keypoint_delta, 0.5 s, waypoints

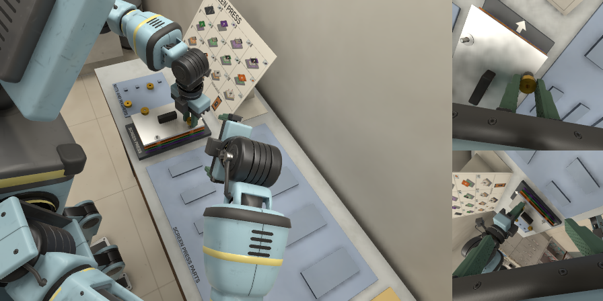R 35 530 364, -22 73 65, -20 62 -76, 110. L -37 693 559, 0 100 0, 75 0 -66, 23. Base. Camera 1631, 9 83 55, 99 -10 0

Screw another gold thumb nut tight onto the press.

R500500500 L501507500495500504503499497 B500500500
